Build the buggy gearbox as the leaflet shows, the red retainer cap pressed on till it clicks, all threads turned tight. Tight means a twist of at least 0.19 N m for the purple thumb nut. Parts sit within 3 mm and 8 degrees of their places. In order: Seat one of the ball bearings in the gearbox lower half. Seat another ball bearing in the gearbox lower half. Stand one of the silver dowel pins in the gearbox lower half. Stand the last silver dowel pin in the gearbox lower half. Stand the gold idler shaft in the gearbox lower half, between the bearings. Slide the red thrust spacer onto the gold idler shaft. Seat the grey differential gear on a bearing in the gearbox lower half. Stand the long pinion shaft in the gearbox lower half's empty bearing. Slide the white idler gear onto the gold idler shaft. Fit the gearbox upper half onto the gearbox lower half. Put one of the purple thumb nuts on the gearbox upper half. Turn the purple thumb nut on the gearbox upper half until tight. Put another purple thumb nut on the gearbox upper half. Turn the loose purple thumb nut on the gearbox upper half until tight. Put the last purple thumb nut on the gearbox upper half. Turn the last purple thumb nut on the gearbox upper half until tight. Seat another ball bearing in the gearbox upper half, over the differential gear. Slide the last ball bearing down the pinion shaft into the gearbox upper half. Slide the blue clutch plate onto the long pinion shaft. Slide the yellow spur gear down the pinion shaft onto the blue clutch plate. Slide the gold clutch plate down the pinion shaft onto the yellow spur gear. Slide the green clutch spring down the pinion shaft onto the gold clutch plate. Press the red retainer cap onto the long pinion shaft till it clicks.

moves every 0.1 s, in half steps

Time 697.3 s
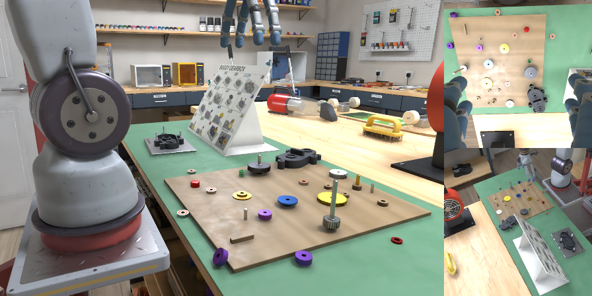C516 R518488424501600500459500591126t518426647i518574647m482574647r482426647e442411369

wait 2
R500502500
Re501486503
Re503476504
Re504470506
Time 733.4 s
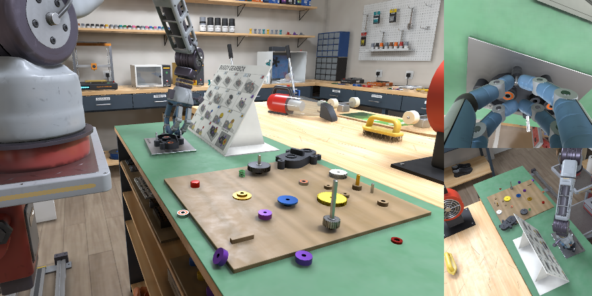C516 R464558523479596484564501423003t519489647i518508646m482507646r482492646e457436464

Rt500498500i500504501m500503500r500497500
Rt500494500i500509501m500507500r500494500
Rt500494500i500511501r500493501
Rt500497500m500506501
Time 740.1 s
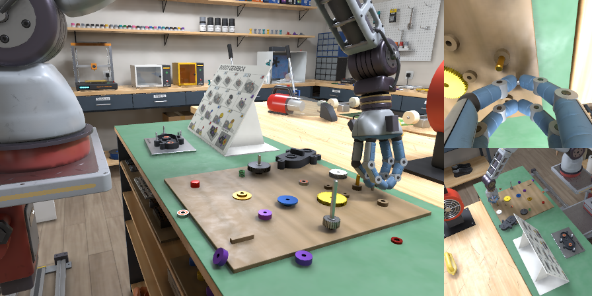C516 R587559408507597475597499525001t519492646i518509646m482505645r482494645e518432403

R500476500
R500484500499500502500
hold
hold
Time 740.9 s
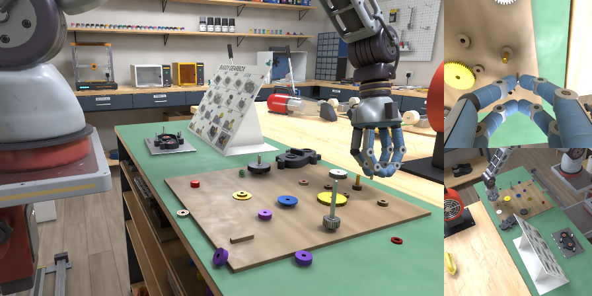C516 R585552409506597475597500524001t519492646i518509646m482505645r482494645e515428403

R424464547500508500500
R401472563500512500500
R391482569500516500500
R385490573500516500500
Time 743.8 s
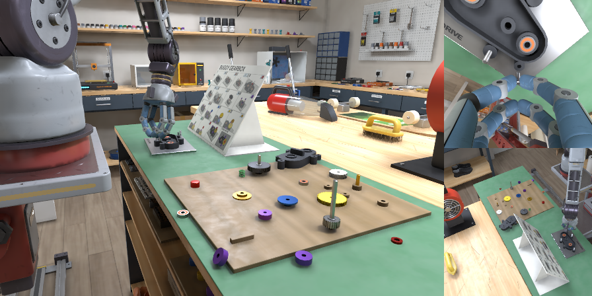C516 R454554494491596475590497456001t519492646i518509646m482505645r482494645e448418454

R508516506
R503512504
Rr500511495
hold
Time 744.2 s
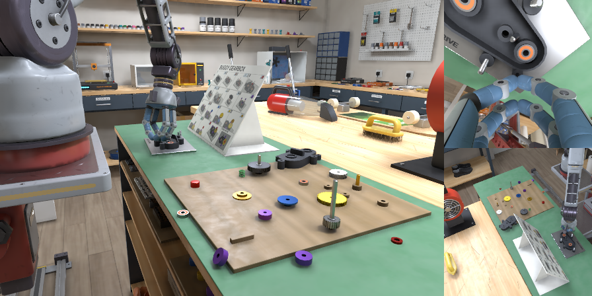C516 R455556495491596475590497456000t519494645i518506645m482505645r482494645e449420456

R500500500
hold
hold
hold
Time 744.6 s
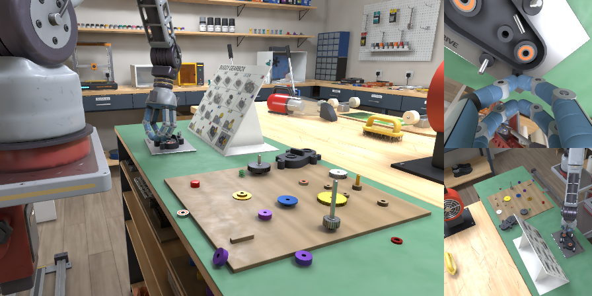C516 R455556495491596475590497456000t519494645i518506645m482505645r482494645e449420456

Rt500505498i500491496m500491496r500509496
Rt500502498i500495497m500495497r500505497
Rt500495500i500503500m500504500r500497500
Rt500490501i500510501m500510501r500490501
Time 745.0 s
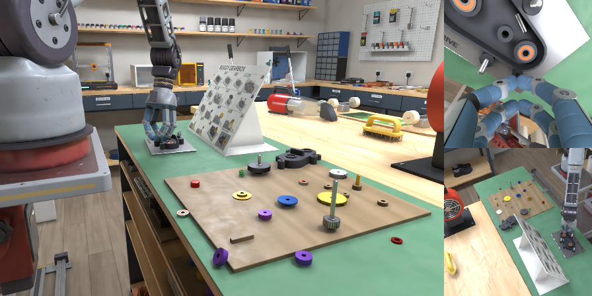C516 R455556495491596475590497456000t519493645i518506645m482506645r482493645e449420456

Rt500490501i500511501m500511501r500490501
Rt500494501i500508501m500508501
hold
hold
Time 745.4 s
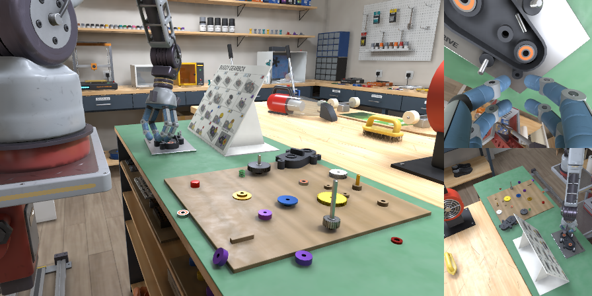C516 R455556495491596475590497456016t519483646i518516646m482516646r482484646e449420456

Rt500501500m500499500r500501500
R500492500m500499500r500501500
R500480500
R500474500
R500478500
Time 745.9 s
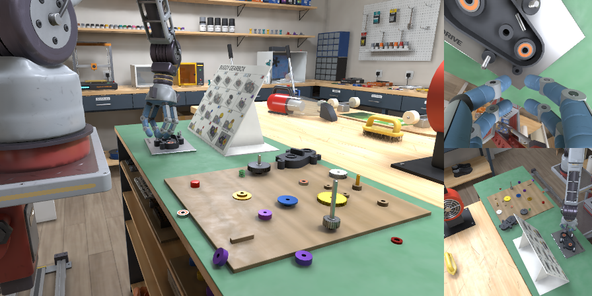C516 R455553495491596475590497456016t519484646i518516646m482516646r482484646e448418454

R498488499
R500494500
hold
hold
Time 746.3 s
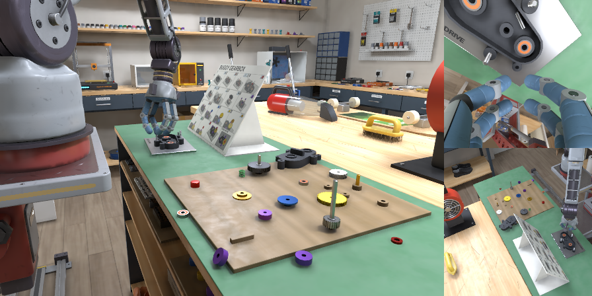C516 R455551495491596475590497456016t519484646i518516646m482516646r482484646e448417453

R501492503500488500500
R506484505502470501500t500501500i500499500m500498500r500501500
R513484511502446501500t500504499i500494498m500493498r500506498
R519490516501426503500t500501500i500498500m500499500r500501500
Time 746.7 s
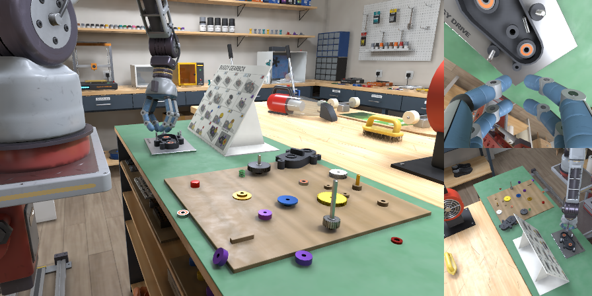C516 R457549496496597475597498475013t519486646i518515646m482513646r482486646e447416453

R521496521500410504500t500503499i500496499m500496499r500504499
R524498525500404504500t500499501i500501501m500503501r500498501
R524500525498400504500
R521498526498398504500i500502501r500498501
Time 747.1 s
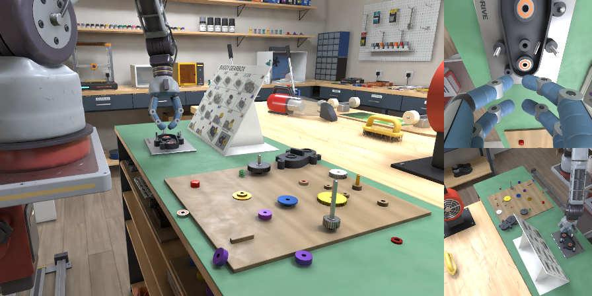C516 R462548501510597476591501542011t519486647i518513646m482513646r482487646e444417454

R520500527498398504500
R519500529499398502500
R518502531497398501500
R513504533497400501500
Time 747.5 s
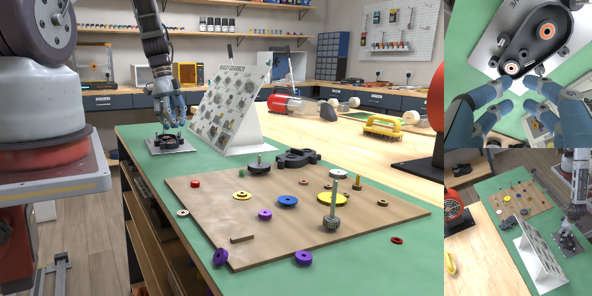C516 R466548507523596487539504592012t519486647i518514646m482514646r482486646e442417454

R511510532496408500500
R509514527496418500500
R506522519498442499500
R503526508500468500500
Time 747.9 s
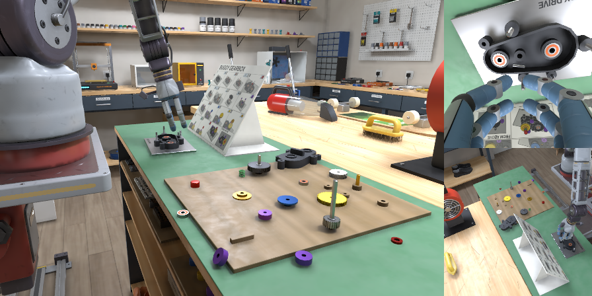C516 R469551513527596499482507598012t519486647i518514646m482514646r482486646e442418455

R499520502500488500500
R500508500
hold
hold
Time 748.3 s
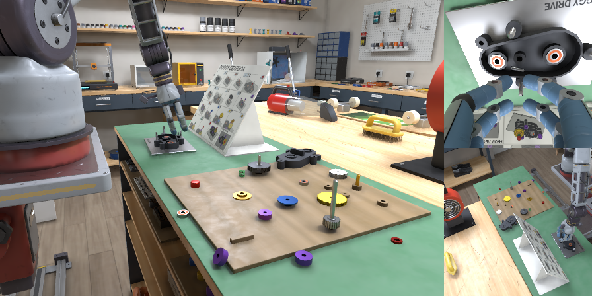C516 R468554514527596500477507597012t519486647i518514646m482514646r482486646e443419456

R498508499
R496516498
R496518498
R500514500
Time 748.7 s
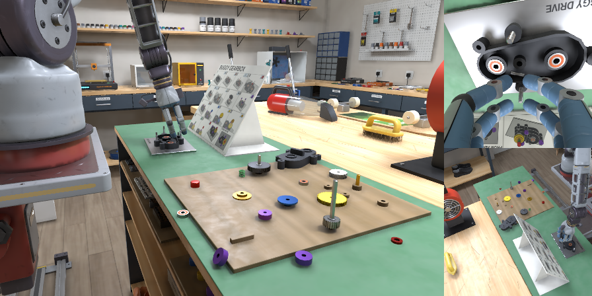C516 R468556513527596500477507597012t519486647i518514646m482514646r482486646e442420457

R500512500
R500512500
R500512500
R502510501
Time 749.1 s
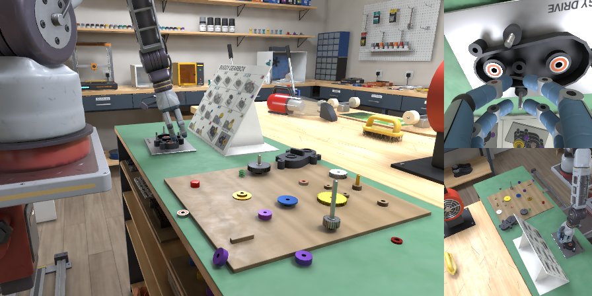C516 R468559513527596500477507597012t519486647i518514646m482514646r482486646e443422458

hold
hold
R500500500
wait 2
R500502500
R502504501
R502506501
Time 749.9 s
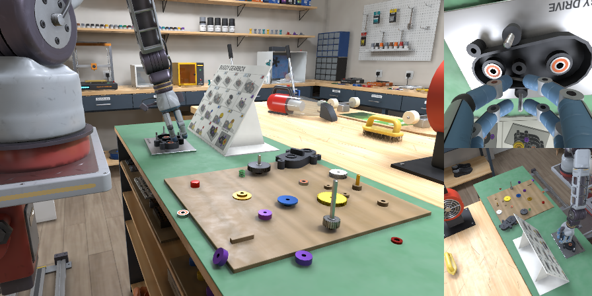C516 R468560513527596500477507597012t519486647i518514646m482514646r482486646e443423459

R503506499
hold
R501504498
Rt500499500
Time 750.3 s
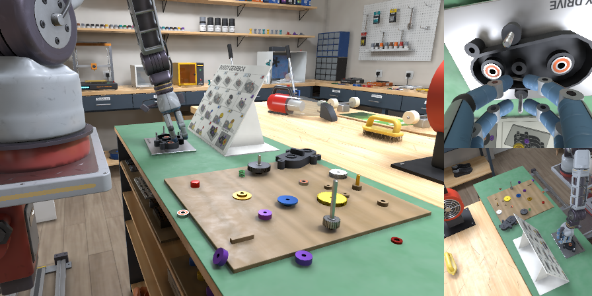C516 R469560514527596500477506597011t518487647i518514646m482514646r482486646e443423459

hold
Rt500498500
hold
Rt500500501i500499500m500499500r500501500
Rt500503501i500495500m500496500r500504500
hold
Rt500505500i500495500m500495500r500505500
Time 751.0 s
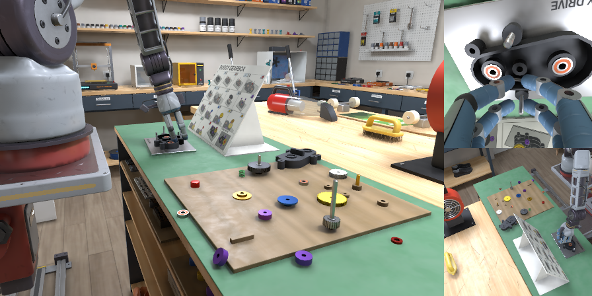C516 R469561513527596500477507597008t518488647i518512647m482512646r482487646e443423459

Rt500505500i500499500m500495500r500505500
Rt500501500m500495500r500505500
Rt500500499i500500499m500495500r500505500
Rt500504498i500494498m500497499r500503499
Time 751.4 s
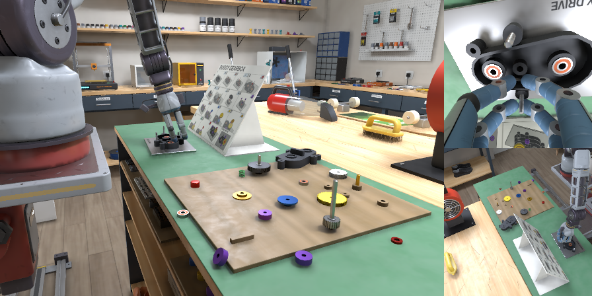C516 R469561513527596500477507597006t518490647i518512647m482507647r482493647e443423459

Rt500508497i500489496m500493496r500507496
hold
hold
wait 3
R500500500
